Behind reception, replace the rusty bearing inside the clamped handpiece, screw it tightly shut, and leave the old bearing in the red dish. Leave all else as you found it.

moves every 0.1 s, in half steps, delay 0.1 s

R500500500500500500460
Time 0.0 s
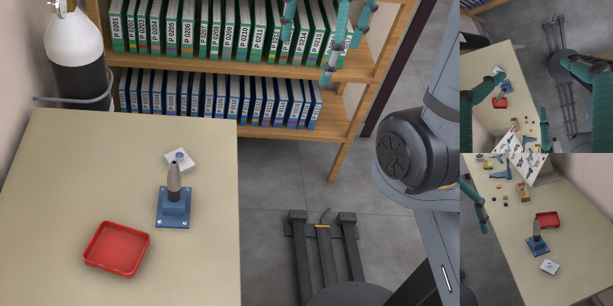C549 R549614409500600502589499546128e569527354

R480504490500494500460
R449512476500484500460
R421520462500474500460
R407524454500468500460
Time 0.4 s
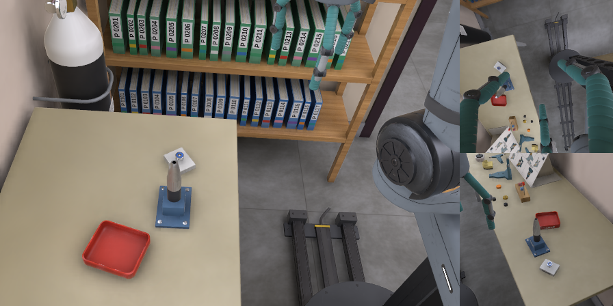C549 R541616405500600502585499553113e567527353

R400526453500464500460
R394530451500462500460
R395532449500458500464
R398534452499454501500
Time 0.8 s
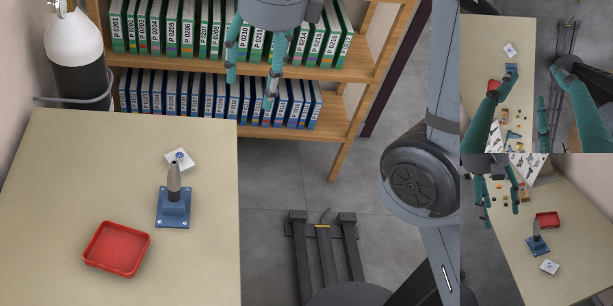C549 R519622394501600502567498574077e559530353

R405536456499454501500
R413536460499452501500
R424536465497452503500
R437536471497452503500
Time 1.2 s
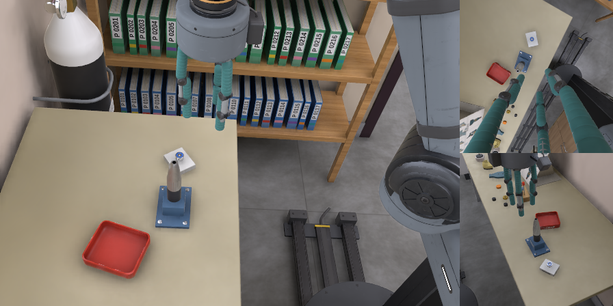C549 R499630384501600501536498593055e546535354

R451534477500454503500
R459532482500456503500
R471530487499460501500
R481526494499464501500
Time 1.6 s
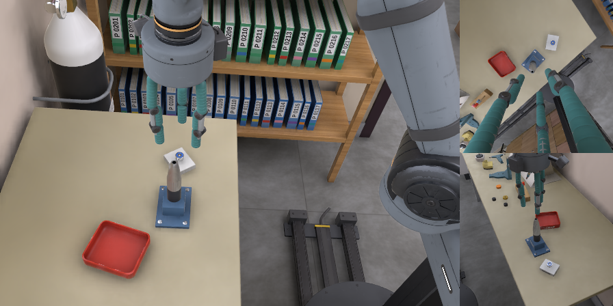C549 R489638379501600501503499600055e537539354

R487524496499468501500
R494520497499474501500
R499512499499482501500
R500504500
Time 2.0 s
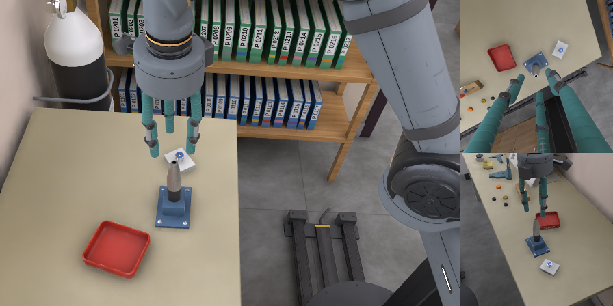C549 R486643378500600500480500598055e533542356

hold
R500500500
R500500500500500500492
R501512499500510500500
R505532497500526500500
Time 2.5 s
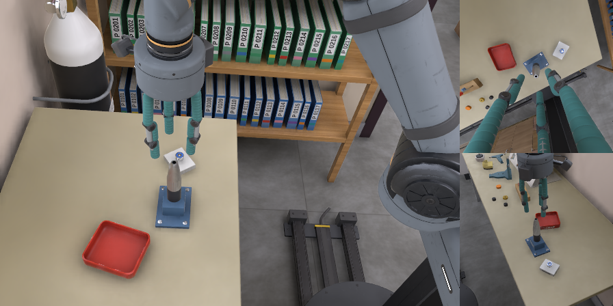C549 R486643378500600500480500598053e533542356

R508548497500536500500
R508556497501538501500
R507560495501536501500
R503560497500536500500
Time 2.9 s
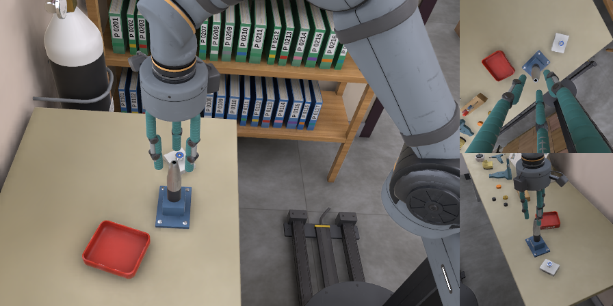C549 R488654378500600500506500600047e531545356

R500560500500538500500
R499558501500536503500
R500550500500536503500
R501538499500536500500
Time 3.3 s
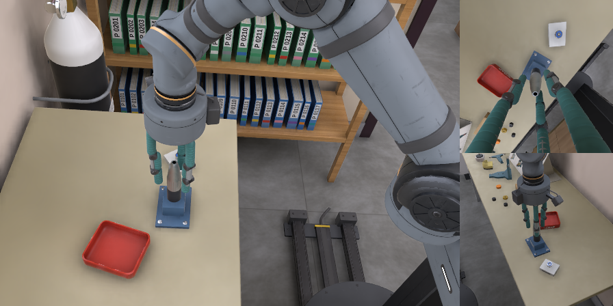C549 R488667377499600500534501594047e526552358

R500522500500526500500
R500510500501512501500
hold
hold
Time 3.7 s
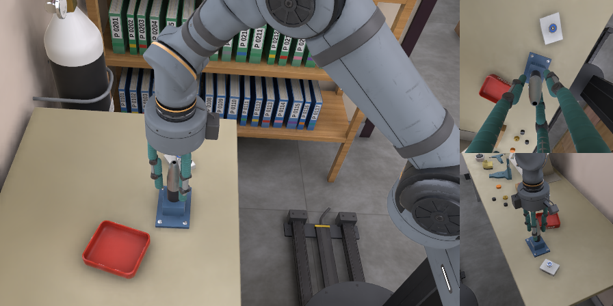C549 R488672377499600500548501588047e524555358

R499498501500500500494
R496492502
R496486502
R497488500
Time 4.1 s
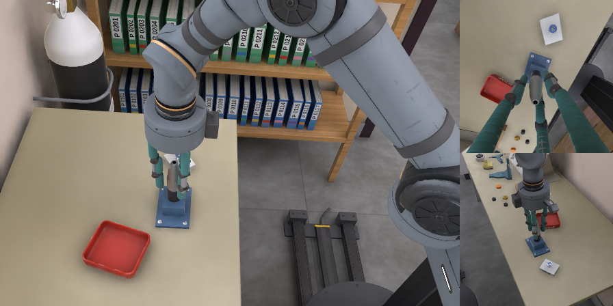C549 R488670378499600500548500588041e525555358

hold
hold
R500500500500500500460
R500500500
hold
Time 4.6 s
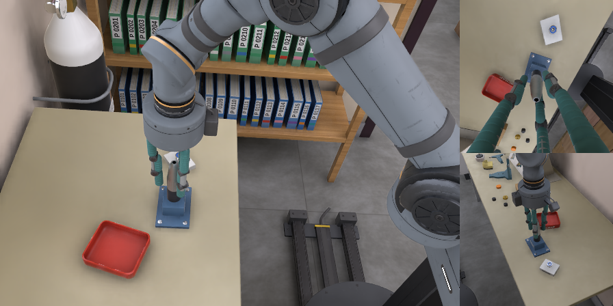C549 R487669378499600500548500588040e525554358

hold
hold
hold
hold
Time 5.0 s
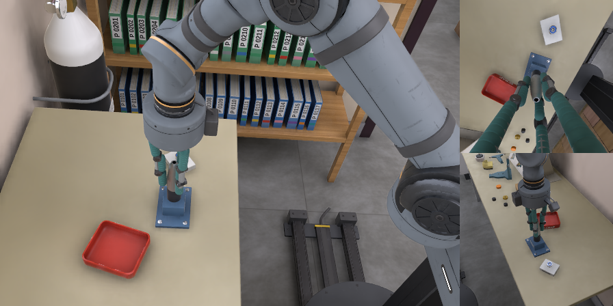C549 R487669378499600500548500588027e525554358

hold
R500500500500492500500
R500500500500454500500
R500500500500414500500
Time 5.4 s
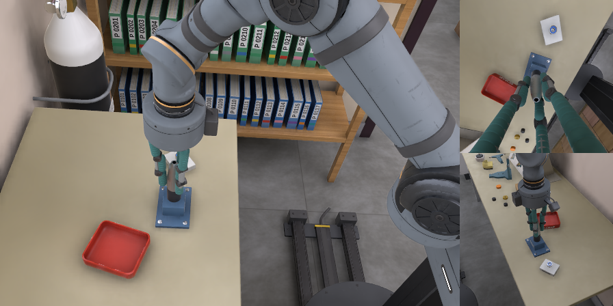C549 R487669378499600500547500588027e525554358

R500500500500396500500
R500500500500392500500
R500500500500392500500
R500500500500394500500
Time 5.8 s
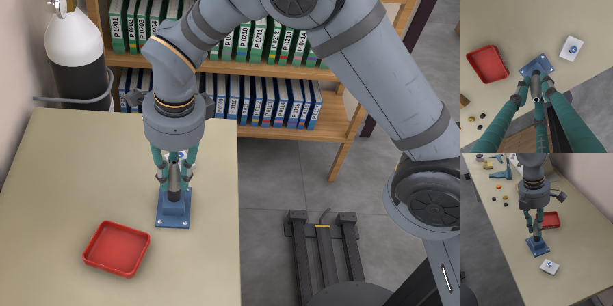C549 R487669378499600500476500597027e524553360

R499500499500396500500
R499500499500394500500
R499500499500392500500
R499500499500394500500
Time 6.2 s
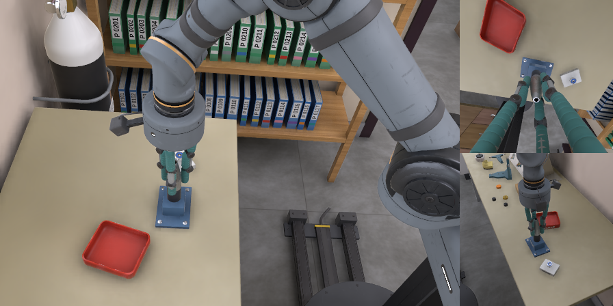C549 R488669378499600500413499549027e523552361

R499500499500396500500
R499500499500394500500
R499500499500394500500
R499500499500396500500
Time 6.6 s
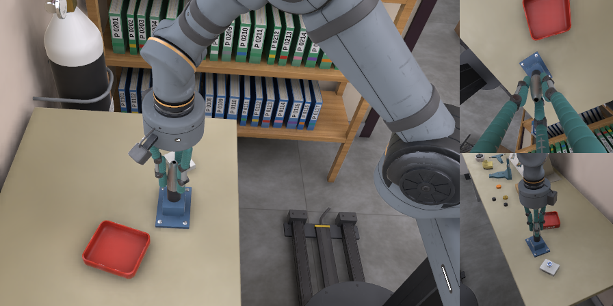C549 R488669378499600500404499471027e523551363

R497500500500394500500
R497500500500392500500
R497500500500394500500
R497500500500394500500
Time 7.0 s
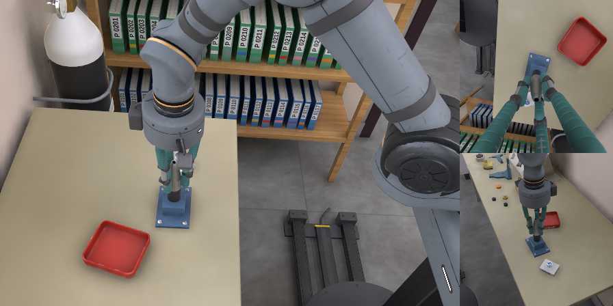C549 R488669378500600500455500411026e523550365

R497500500500394500500
R497500500500394500500
R497500500500392500500
R497500500500394500500
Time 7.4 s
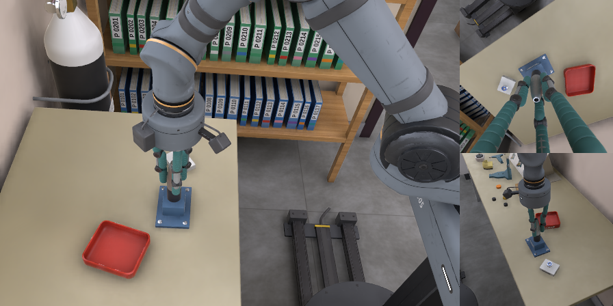C549 R488669378500600500534500406026e523549367

R497500500500394500500
R497498500500394500500
R497498500500394500500
R497498500500392500500
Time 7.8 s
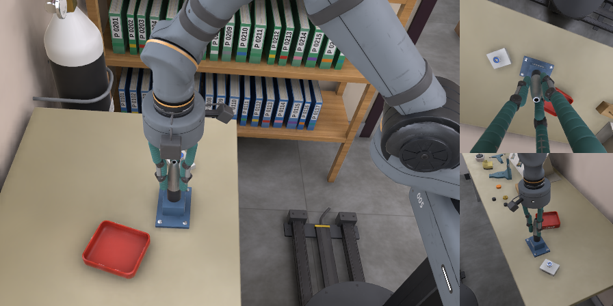C549 R488669378499600500591501459026e523549369

R497498500500392500500
R497498500500394500500
R497498500500394500500
R497498500500400500500
